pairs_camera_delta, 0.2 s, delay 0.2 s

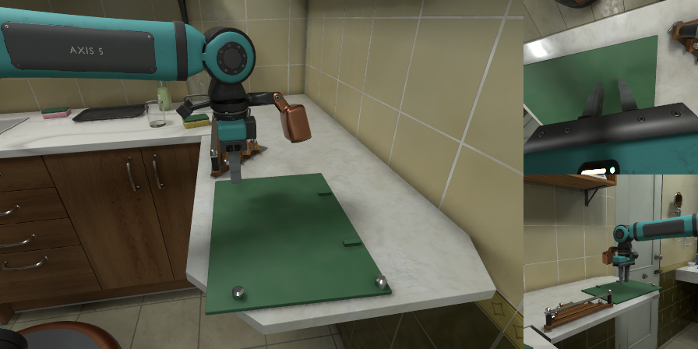R -54 -3 577, 3 87 50, -13 -49 86, 26. Camera 1270, -3 -87 -49

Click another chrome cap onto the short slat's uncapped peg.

position x=+10 y=+59 z=-104 rotation rx=-0.5 ry=+0.0 rz=-0.1
